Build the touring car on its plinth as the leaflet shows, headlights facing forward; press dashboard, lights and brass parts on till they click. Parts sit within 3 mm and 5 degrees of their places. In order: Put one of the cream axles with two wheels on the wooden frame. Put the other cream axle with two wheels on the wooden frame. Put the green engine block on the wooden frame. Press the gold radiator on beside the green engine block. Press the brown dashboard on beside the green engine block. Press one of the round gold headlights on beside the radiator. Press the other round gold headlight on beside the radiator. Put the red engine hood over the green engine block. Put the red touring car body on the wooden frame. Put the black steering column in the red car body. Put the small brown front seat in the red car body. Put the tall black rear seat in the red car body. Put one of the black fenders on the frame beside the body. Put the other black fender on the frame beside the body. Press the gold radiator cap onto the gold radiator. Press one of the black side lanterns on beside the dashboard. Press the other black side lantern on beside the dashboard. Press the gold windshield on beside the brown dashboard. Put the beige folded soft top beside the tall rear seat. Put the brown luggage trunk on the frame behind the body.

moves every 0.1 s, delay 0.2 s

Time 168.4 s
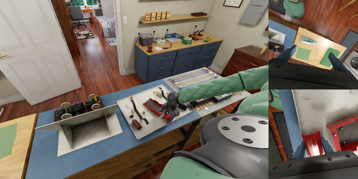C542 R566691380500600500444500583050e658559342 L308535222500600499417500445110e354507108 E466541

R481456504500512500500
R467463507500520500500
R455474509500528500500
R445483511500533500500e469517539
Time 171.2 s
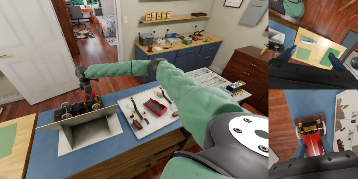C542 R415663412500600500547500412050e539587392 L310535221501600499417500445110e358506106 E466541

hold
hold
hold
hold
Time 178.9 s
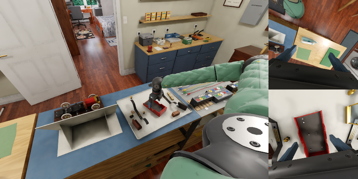C542 R543683410500600500574500568108e642567359 L308534222500600499417500445110e355507107 E466541

R501506500500499500500
R502513500
R502519500
R501520499
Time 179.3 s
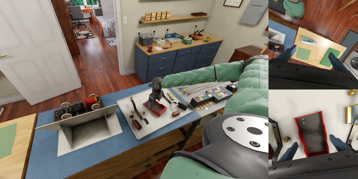C542 R543684410500600500573500568108e642568360 L308534222500600499417500445110e355507107 E466541

R500516499
R501509500
hold
hold
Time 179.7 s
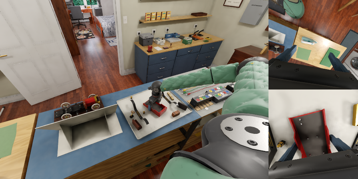C542 R544692410500600499573500568108e639571361 L308534222500600499417500445110e355507107 E466541

R500499499500500500474
R500499499
hold
hold
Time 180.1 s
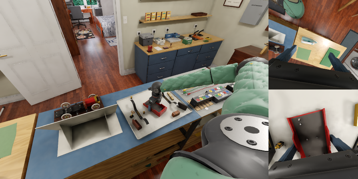C542 R544693410500600500573500568108e639571361 L308534222500600500417500445110e355507107 E466541

hold
hold
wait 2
R496488500500501500500
R489476501500504500500
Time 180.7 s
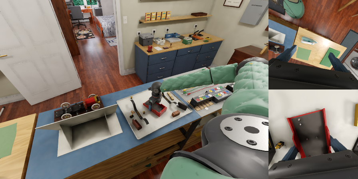C542 R544693410500600499573500568094e639571361 L308534222500600499417500445110e355507107 E466541

R473466502500509499500e488496511
R457460503500514499500e477500519
R446460504500516500500e470501524
R444467504500517500500e466506525
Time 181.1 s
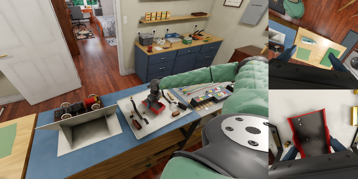C542 R538686411500600499577500563094e638570362 L308534222500600499417500445110e355507107 E466541

R440475505500519500500e458510528
R437483503500520500500e452514529
R434486502500521500500e448513529
R433487501500522500500e444512528
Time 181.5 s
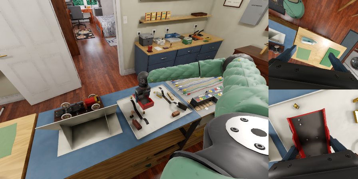C542 R515673413501600499591500542094e625571372 L308535222500600499417500445110e355507107 E466541

R433486500500522501500e442510526
R433486499501521501500
R432486497501522500500
R434487496500522500500
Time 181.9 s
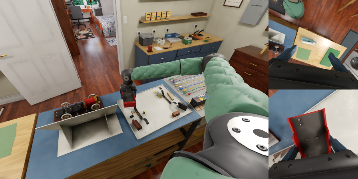C542 R487668414500600499599500511094e604576383 L308535221500600499417500445110e356507107 E466541

R434489494500522501500
R433489492500522501500e434509512
R434491490500522500500e432508509
R433491489500522500500e430507506
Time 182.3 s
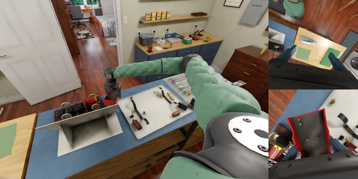C542 R458663413500600500598500478094e580581390 L309535221500600499417500445110e356507106 E466541

R433494486500522501500
R435495485500521501500
R434497484500522501500
R434498483500522500500
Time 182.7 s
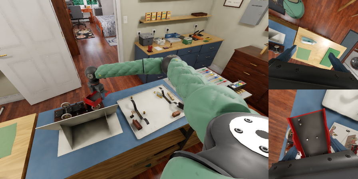C542 R430661409500600500586500448094e554583393 L309535221500600499417500445110e357506106 E466541

R435498482500522500500
R438499483500521501500
R445503484501519501500
R457509487501515501500
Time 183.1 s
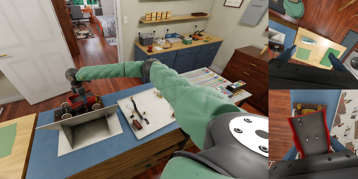C542 R401661402501600499565499424094e527587390 L310535221500600499417500445110e358506106 E466541

R474519491500509501500
R489527496500504501500
R499528500e484512490
R502521501e487510492
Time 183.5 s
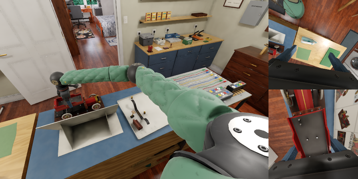C542 R382665396500600500546500411094e508591384 L310535221501600500417500445110e358506107 E466541

R502510500e489508493
Re490504495
hold
R501497499
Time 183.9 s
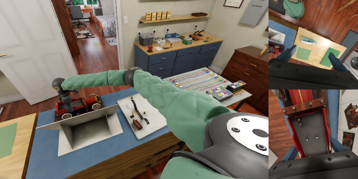C542 R381675396500600500545500411094e506595381 L310534222500600499417500445110e358506106 E466541

hold
hold
R503497501
hold
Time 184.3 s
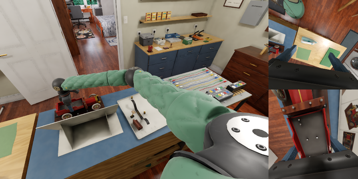C542 R381675396500600500545500411094e506595382 L310535221500600500417500445110e358506106 E466541

hold
hold
hold
R503498500500501500500
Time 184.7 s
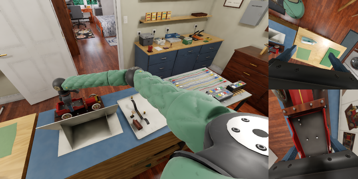C542 R381675396500600500545500411094e506595382 L310535221500600499417500445110e358506106 E466541

R505500501
R504501501
R502502501
R501503500
R502504499
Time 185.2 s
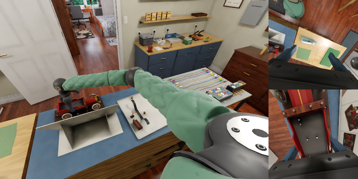C542 R382676397500600500544500410094e507595382 L310535222500600500417500445110e358506106 E466541

R502503499
R502502499
R501501499
hold
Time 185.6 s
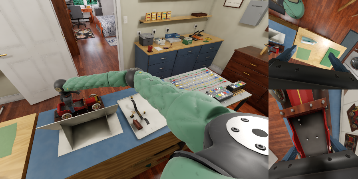C542 R382678397500600500544500410094e506596381 L310535221500600500417500445110e358506106 E466541

hold
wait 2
R502499500500500500510
R502499500500500500505
hold
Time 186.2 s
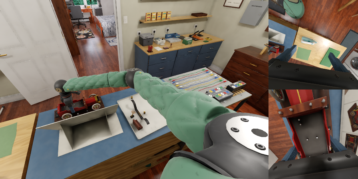C542 R382679397500600500544500410094e506597381 L310535222500600500417500445110e358506107 E466541

hold
hold
hold
hold
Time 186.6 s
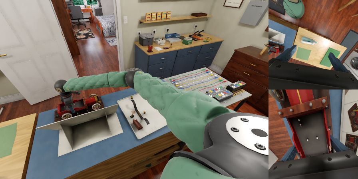C542 R382679397500600500544500410099e506597381 L310535222500600500417500445110e358506107 E466541

hold
R501486499
R502474500
R507466502
R515467505
R532469513499498500500
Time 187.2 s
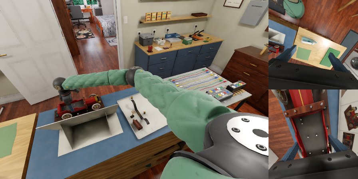C542 R382673397500600500544500410099e507595382 L310535222500600500417500445110e358506106 E466541

R549476520499497500500
R562485525500497500500
R566494523500496500460
R567499520500496500460
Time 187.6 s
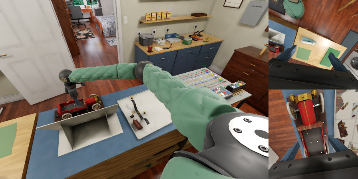C542 R397662403500600500547500412099e520589388 L310535222501600500417500445110e358506107 E466541

R568499517499496500460
R569500512499496500460e557494504
R570500506500496500470
R570501499500496500500
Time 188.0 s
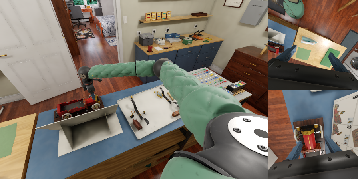C542 R424661411499600500552500414065e546587392 L310535221500600500417500445110e357506106 E466541

R570501493500496499500
R568502487500495499500
R568502482499495500500
R563503476499496500500e554493486
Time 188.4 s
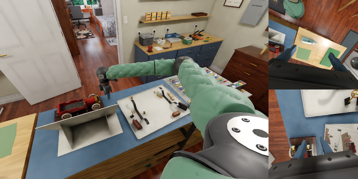C542 R453662410500600500557500418046e573584391 L309534221500600500417500445110e357506106 E466541

R560505473500497500500e549491485
R557511471500497500500
R556517469499496500500
R547520473
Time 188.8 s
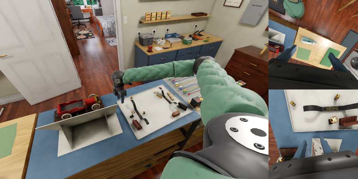C542 R479665400499600500562501421046e598581385 L309535221500600500417500445110e356507107 E466541

R539521477500498499500
R526519484500498499500
R516516490
R507509496
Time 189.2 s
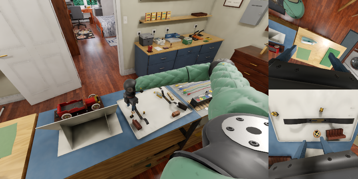C542 R496673389500600500565500424046e615580377 L308535222500600500417500445110e355507107 E466541

hold
hold
hold
R502499499
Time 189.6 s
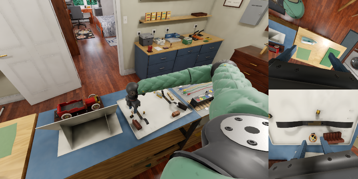C542 R499677388500600500565500424046e618581375 L308535222501600499417500445110e355507107 E466541

hold
hold
R501500499
hold
hold
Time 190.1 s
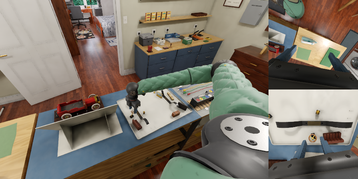C542 R499677388500600500565500424046e618581375 L308535222500600500417500445110e355507107 E466541

hold
R502509501500501501500
R502518502e492506503
R501518501500501500500
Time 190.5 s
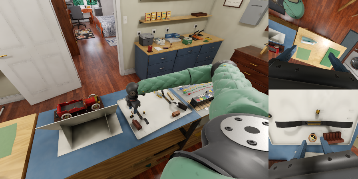C542 R499677387500600500565500424046e618581375 L308535222500600500417500445110e356507107 E466541

R501511501
R501506500
hold
hold
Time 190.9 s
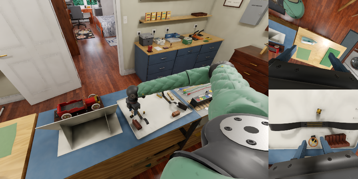C542 R499684388500600500564500423046e617583375 L308535222500600499417500445110e356507107 E466541

R502498499500500500474
hold
R501499500
hold
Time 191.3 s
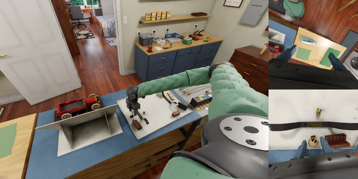C542 R499684388500600500564500423046e616583375 L308534222500600500417500445110e356507107 E466541

hold
hold
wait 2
R496489502500496501500
R489479505500490501500
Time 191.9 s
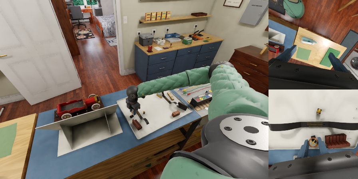C542 R499684388500600500564500423030e616583375 L308535222500600500417500445110e356507107 E466541

R473473513500477500500
R457473520500465500500
R446474525500457500500e447498525
R442477526500453500500e442496525
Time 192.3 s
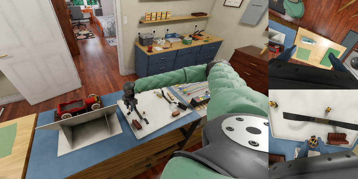C542 R491676392500600499580500440030e612582378 L308534222500600500417500445110e355507107 E466541

R441479523501452500500e440495523
R440479521501451501500e438496520
R441478517501452501500e439493517
R440477515500451501500
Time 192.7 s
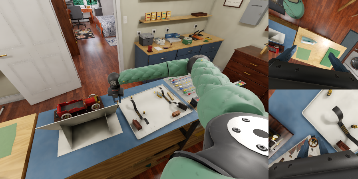C542 R467667402501600499600499504030e591580387 L308535222501600499417500445110e356507107 E466541

R439478511500452500500
R438480508500452500500
R436480505501451501500
R437482503501451501500
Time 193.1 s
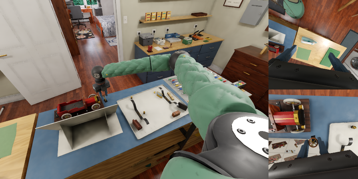C542 R440658408501600499573500568030e567577394 L309534221500600499417500445110e356507107 E466541

R437486499500451501500
R436490497500451500500
R440497495501454500500e430499490
R447504495501459501500e437501488
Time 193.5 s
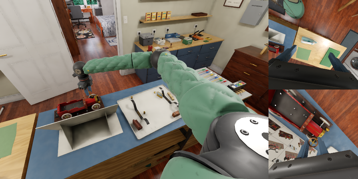C542 R413652409501600499511501599030e541574395 L309535221500600499417500445110e357506106 E466541

R463514496500471501500e453509487
R478521498500481501500
R492524499500491501500
R500521500
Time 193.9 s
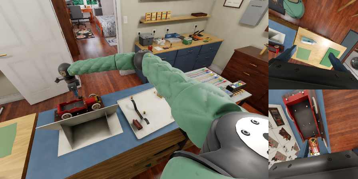C542 R393656408501600500460501592030e518574391 L310535221501600500417500445110e358507107 E466541

R502512499
hold
R501498499
hold
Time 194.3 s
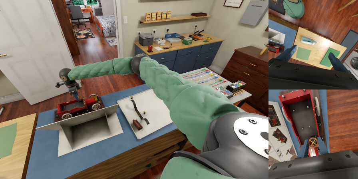C542 R392664408500600500456500590030e514579389 L310535221500600499417500445110e358506106 E466541

hold
R503500501501500499500
R504501501502500498500
R503502500
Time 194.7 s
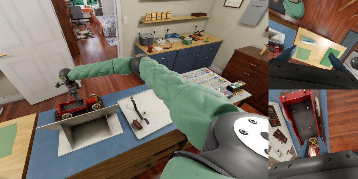C542 R392664408501600500456500590030e514579389 L310535221500600500417500445110e358506106 E466541

R502503500
R502503500
R502503499
R501504499
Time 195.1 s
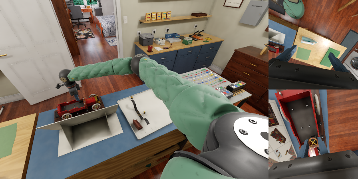C542 R392666408503600502456499590030e514579389 L310535221500600500417500445110e358506106 E466541

R502504500
R502502500
hold
hold
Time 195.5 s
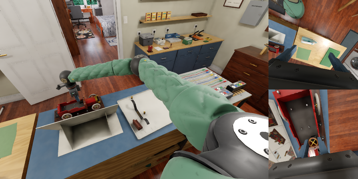C542 R392667408502600502456499590030e513580389 L310535221500600500417500445110e358506106 E466541

R501500499500500499510
R501500499500500499507
hold
R502498500
hold
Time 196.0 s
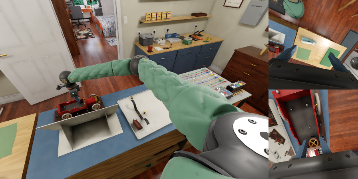C542 R392668408503600502456500590040e513580388 L310535222500600500417500445110e358506107 E466541

hold
hold
hold
hold
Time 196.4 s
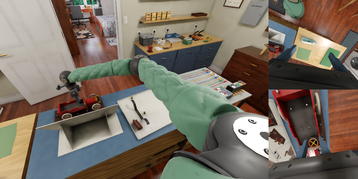C542 R392668408503600502456500590037e513580388 L310535221500600500417500445110e358506106 E466541

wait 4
R501497500
hold
hold
hold
R502487499
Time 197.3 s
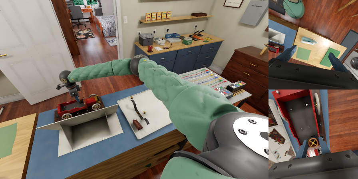C542 R392667408503600502456500590037e513580388 L310535221500600500417500445110e358506106 E466541

R504476500500499501500
R514471502500495501500
R528474503500491500500
R546479504499485500500
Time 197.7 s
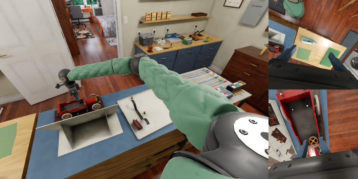C542 R392663408503600502455500589037e514578389 L310535221501600500417500445110e358506106 E466541

R560483505499479500488
R566488505499476500500
R568490503499475500500
R567492499499475499500
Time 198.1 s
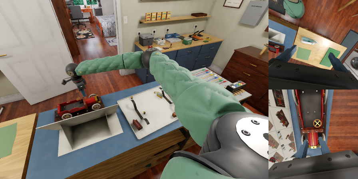C542 R409654410502600502438500578037e533572394 L310535221500600500417500445110e358506106 E466541

R567491495499474499500
R565491490499474500500e555488498
R566490486499474500500e556488495
R565490480499473499500
